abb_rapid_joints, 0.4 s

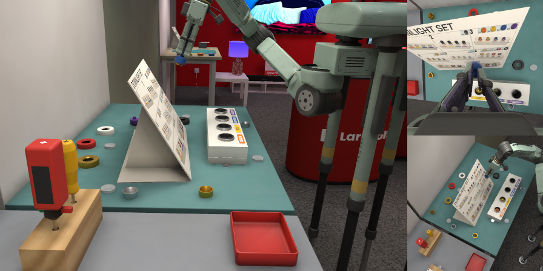R joints 62 115 -50 98 115 -103 52, 670 1 308, 32 15 -93, 2 -99 -15, 9. Torso joints 604. Base. Camera 613 1077 413, -1 -94 -34, -100 0 3
MoveAbsJ [61.8,115.0,-50.2,98.2,114.9,-102.5,51.8], vmax, fine, tool0;
g_MoveTo 8.8;
Set_torso [604.2];
Set_base [0.0,0.0,0.0];

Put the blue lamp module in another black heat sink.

MoveAbsJ [70.0,108.8,-51.8,111.0,118.1,-105.1,53.6], vmax, fine, tool0;
g_MoveTo 7.0;
Set_base [0.1,0.2,0.0];
